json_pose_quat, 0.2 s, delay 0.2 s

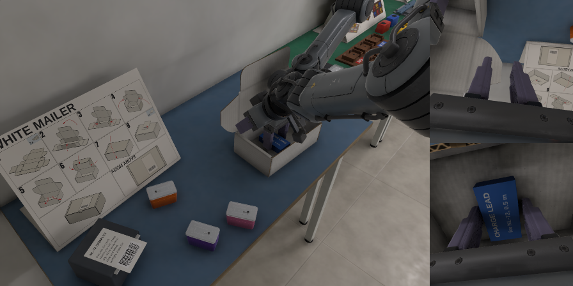R 230 24 822, 0 0 -100, 70 71 0, 60. L 330 159 995, 44 -43 -79, 72 70 2, 30. Base. Camera 372 843 1563, 4 -73 -68, -100 -6 0
{"right": {"position": [0.230, 0.024, 0.822], "rotation": [0.001, -0.380, -0.925, 0.001], "gripper": 0.060}, "left": {"position": [0.330, 0.159, 0.995], "rotation": [0.304, 0.371, 0.869, -0.119], "gripper": 0.030}, "base": [0.000, 0.000, 0.000]}

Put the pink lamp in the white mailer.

{"right": {"position": [0.228, 0.024, 0.856]}, "left": {"position": [0.330, 0.179, 0.982], "rotation": [0.282, 0.339, 0.891, -0.107], "gripper": 0.065}}
